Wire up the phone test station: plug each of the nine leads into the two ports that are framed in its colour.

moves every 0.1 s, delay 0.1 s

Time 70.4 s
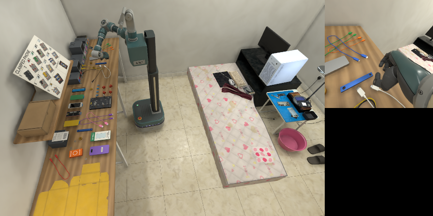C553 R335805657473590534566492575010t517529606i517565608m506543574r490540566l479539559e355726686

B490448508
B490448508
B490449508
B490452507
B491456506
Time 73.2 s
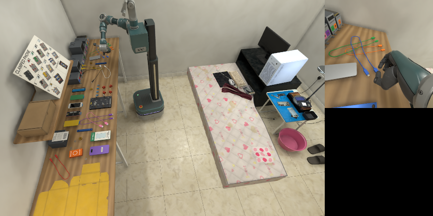C553 R330811676466593511512493599001t517534606i518558608m506543574r490540566l479539559e343728712

R501512459498464495500t500503500e490495475
R501512458499464495500t501504498i501496498m500500499r500500499
R501512458499464495500t500499500i500500501m500501500r500500501
R501512458500464495500t500502499i500497499m500500499r499500500
R501513460501466496500t501508496i501493496m500500497r500501498l500500498
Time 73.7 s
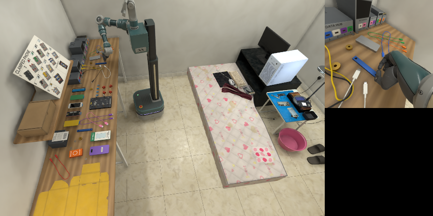C553 R330818654475596489450497587000t518537606i519556608m506544574r490540566l479539559e338727700

R501515466501475497500t500501500i500500499m500500501r500501500l500500501
R501517474501485498500i499503502r500500501l500500501
R501517485500493499500t499497502i499504502m500500502
R501515495
R504510503
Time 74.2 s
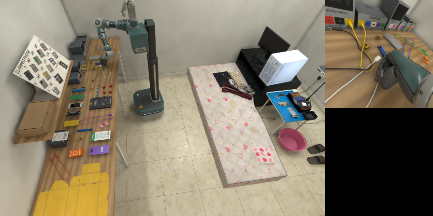C553 R330826641484597484425498566000t518538606i519556608m506544574r490540566l478539560e336731692

R506505507e503510509
R509501509e504511517
R511500511e504508517
R510500511e504506512
R508500508e502501508
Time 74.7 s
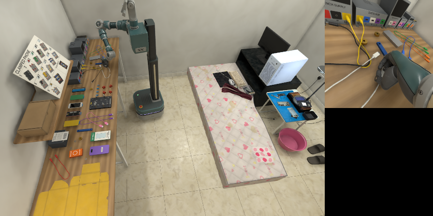C553 R334828645484597484425499566000t517538606i519556608m506543574r490540566l478539560e338735697

R505500504
hold
hold
R501497500t500499501
R501493499500501500500t500496501i499503500
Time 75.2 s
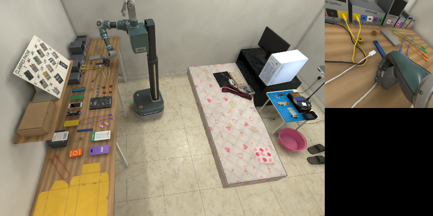C553 R335828647484597484425499566000t517538606i519556608m506543574r490540566l478539560e338735698

R501487498500506501500
R501484498500511502500
R501483497500518503500t500496500i499504500
R502483497500525503500t500498500i500502500
R503484497500531504500t500495500i499505500
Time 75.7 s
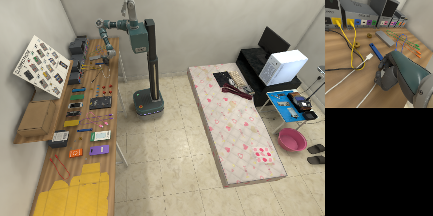C553 R335820646477597488444497582005t517533607i518561608m506543574r490540566l478539560e337735695

R503486498500534504500e497504481
R504487497500536504500e495492474
R504488497500537505500i500501500e495483469
R506491496501536505500e496480467
R507495496502536504500e498487472
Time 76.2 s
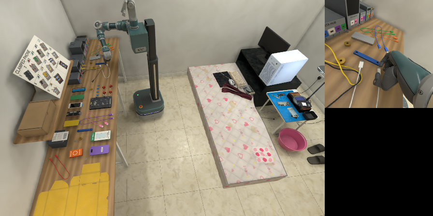C553 R336814646467594506503494600010t517529607i518565608m506543574r490540566l478539560e335731682

R507500496502536504500e499500483
R506505497503536504500
R505509497503532503500e501515491
R504509497502527503500e501505489
R503509498501519502500e500500492
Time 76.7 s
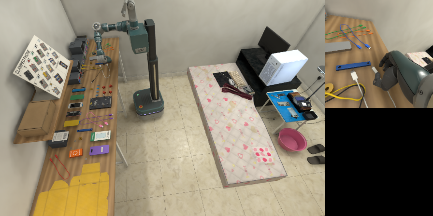C553 R338816645470591528554492584010t517529607i518565608m506543574r490540566l478539560e335733675

R502507499501511502500e500502496
R501503500501505501500
hold
hold
hold
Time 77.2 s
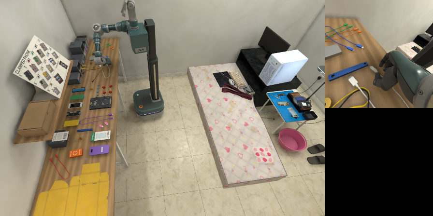C553 R339818645473590534566492575010t517529607i518565608m506543574r490540566l478539560e335734674

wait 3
R501502501500504500500
R501504503500508500500
R501507505500514500500
R501509506500517500500
R500511507500517500500
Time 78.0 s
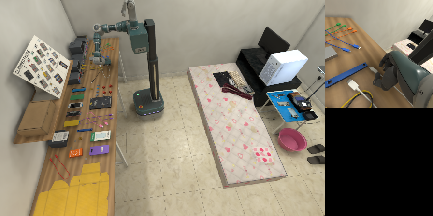C553 R339821648479590538578492562010t517529607i518565608m506543574r490540566l478539560e335736677

R500511507499515500500
R500513505499510500500
R501514502
R501512501501501500500
R501507500
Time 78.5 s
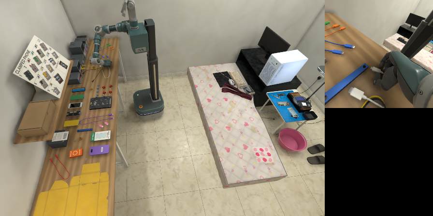C553 R339828650485590540586492550010t517530606i518565608m506543574r490540566l478539560e336741679

R501503500500500500500
hold
hold
Rt499504501i500495500
hold
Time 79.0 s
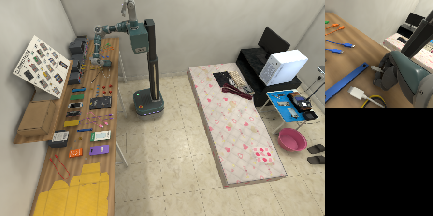C553 R339828650484590540586493550007t518531605i518563608m506543574r490540566l478539560e336741679

Ri500495500
Ri501495500
Ri501495500
Rt499499500i500498499
Rt500505498i501494496m500500498r500500498l501500498
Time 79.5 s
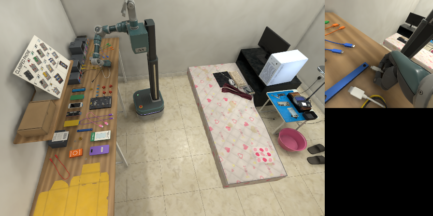C553 R339828650485590540586493550003t518533605i518558608m506543574r490540566l478539560e336741679

Rt501510495i502490493m500500497r500500497
R502502500t501512495i502489493m500500497l501500497
Rt501512495i503487493m500500497r500500497
Rt501513494m500500497r500500497l501500497
Rt500513494m500500497
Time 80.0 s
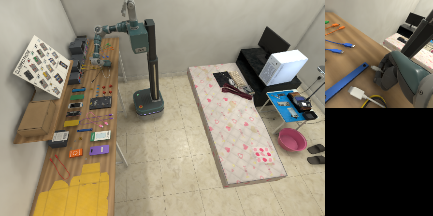C553 R339828650485590540586493550002t519534605i518558608m506543569r490540562l479539556e336741679

Rm500500497r500500497l500500498
Rm500500497l500500498
hold
Rm500500497r500501497l500501498
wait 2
R502500500t501517491i504483489m500501499r500501499l500501499
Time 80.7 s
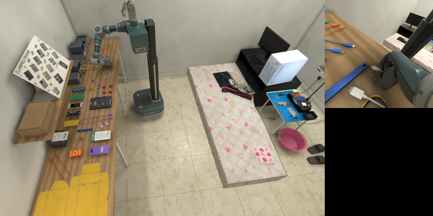C553 R339828650485590540586493550002t519534605i518558608m507543564r490541557l478540552e336741679

R502496500i504482488
R501488499500499500500t501518490m500501499r500501499l500501499
R501479497500497500500t501516491i504484490m500501499r499501499
R501471494500492499500t500512494i502488493l500501499
R502468491499486499500t500508496i502491495m500501499r500501499
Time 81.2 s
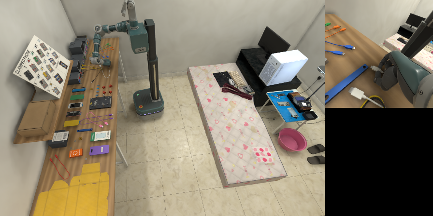C553 R339821649483591539584492554003t518534606i518558608m506545562r490542556l478542551e335737680

R502466487498478499500r500501499
R502467484498472498500e498472485
R502468481498467498500e500464478
R502470479498465498500e502463477
R504471476498464498500e503469480
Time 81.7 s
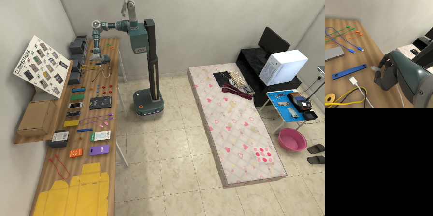C553 R339806641472593525553493585003t518534606i519558608m506546562r490543555l478542550e335721672

R505473474499464498500m500499501e504476482
R505474470499464499500e506475479
R505475468500464500500e507477479
R506475466500464500500e508477481
R506475465500464500500
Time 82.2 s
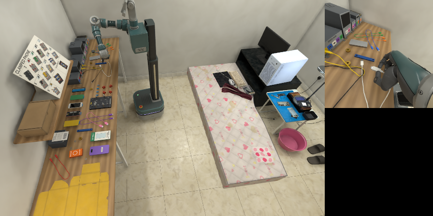C553 R340791624465594501485493599003t518534606i519558608m506545563r490543555l478542550e338708662

R506476465500464500500
R505476466499466501500
R503477467499470502500
R501477469498474502500
R499478470496479503500
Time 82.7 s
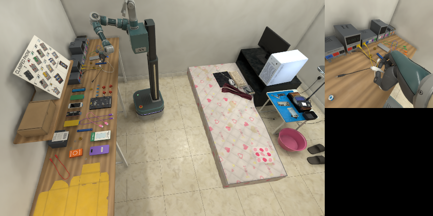C553 R341779606469593481435494575003t518534606i519558608m506545563r490543555l478542550e342698658

R497478472495484504500
R496479474495487505500
R496479473494488505500e502494502
R496479474494488505500e501496503
R495479475494489505500e501495503
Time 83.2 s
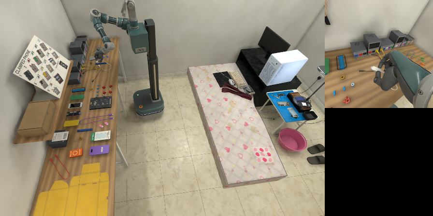C553 R339769593469589467420494559003t518534606i519558608m506545563r490543555l478542550e344693659

R494478477494491506500
R494477479494493505500
R493475484494496505500
R492473488494499504500
R491472492494501504500
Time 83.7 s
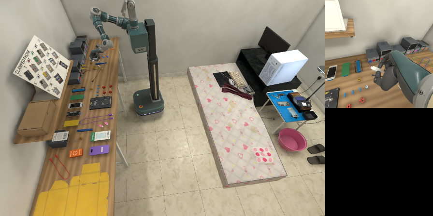C553 R334756582466582454414492550003t518534606i519558608m506545563r490543555l478542550e345688661

R490472493493503504500
R491474494494503504500
R493478495495503503500
R495483496496502502500
R498489497
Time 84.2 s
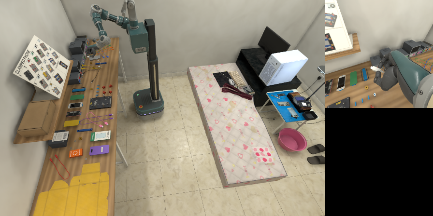C553 R329743579459575448416492554002t518534606i519558608m506545563r490543555l478542550e347685663

R499495499499501501500
hold
hold
R502500499
hold
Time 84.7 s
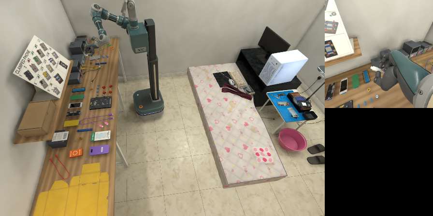C553 R329742579458574447417492555002t518534606i519558608m506545563r490543555l478542550e347684663

Rt502508496i501492495
R502500499
hold
R502500499
R502500499
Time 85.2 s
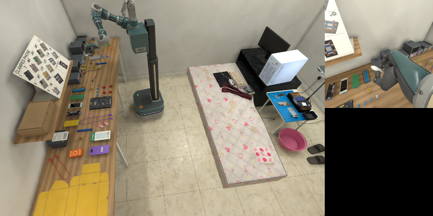C553 R329742579458574447417492555003t519534606i518558608m506545563r490543555l478542550e347684663

hold
hold
hold
hold
hold
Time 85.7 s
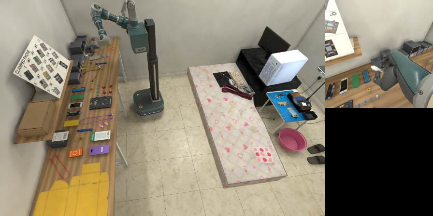C553 R329742579458574447417492555003t519534606i518558608m506545563r490543555l478542550e347684663

R501497500
R500494500
R499488501
R498484503499500500500
R496479504
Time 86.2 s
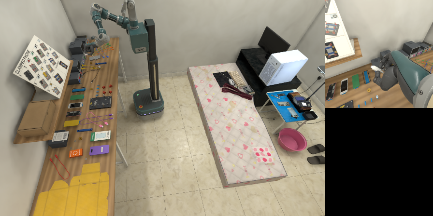C553 R328738579458574447417492555003t519534606i518558608m506545563r490543555l478542550e348683665

R496477504499500501500
R496475504499500501500
R496475505499500501500
R496474506499500501500
R495473508499501501500
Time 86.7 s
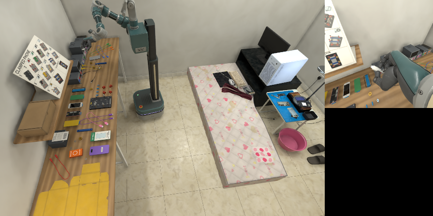C553 R325725583457572446417492555003t519534606i518558608m506545563r490543555l478542550e350678672

R495471510499502501500
R496471513499503501500
R496471513499503501500e509489515
R496471513500503500500
R497473512500503500500
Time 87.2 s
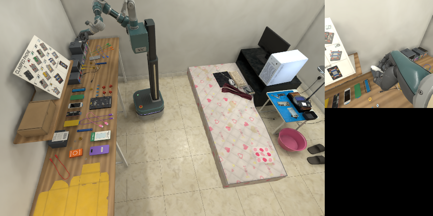C553 R322711589454571447420492559003t519534606i518558608m506545563r490543555l478542550e354673680

R497477511500503501500
R498484507500502501500
R499489504t500509495
hold
R501498500
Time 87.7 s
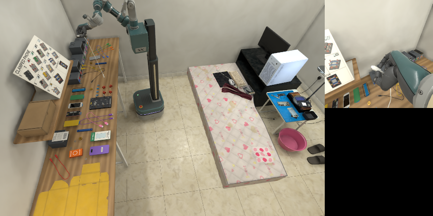C553 R321704593452571448421492561003t519534606i518558608m506545563r490543555l478542550e356671683

hold
hold
hold
hold
hold
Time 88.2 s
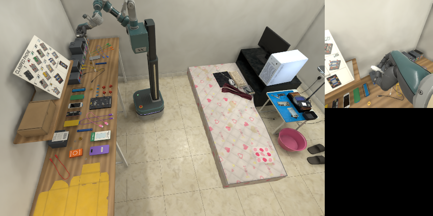C553 R320704593452571448421492561003t519534606i518558608m506545563r490543555l478542550e356671683

hold
hold
hold
hold
hold
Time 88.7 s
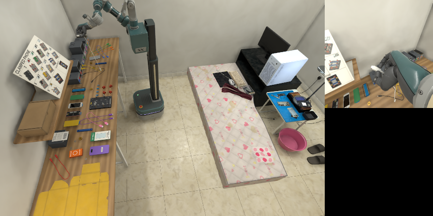C553 R320704593452571448421492561003t519534606i518558608m506545563r490543555l478542550e356671683

hold
hold
hold
hold
hold
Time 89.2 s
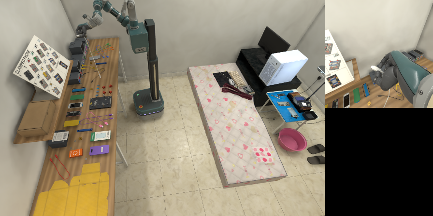C553 R320704593452571448421492561003t519534606i518558608m506545563r490543555l478542550e356671683

hold
hold
hold
hold
hold
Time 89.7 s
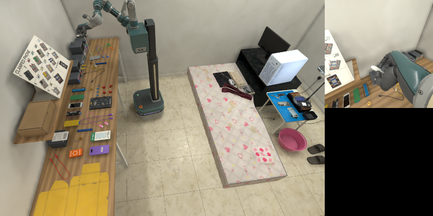C553 R320704593452571448421492561003t519534606i518558608m506545563r490543555l478542550e356671683

hold
hold
hold
hold
hold
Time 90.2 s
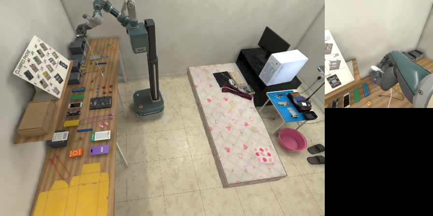C553 R320704593452571448421492561003t519534606i518558608m506545563r490543555l478542550e356671683

hold
hold
hold
hold
hold
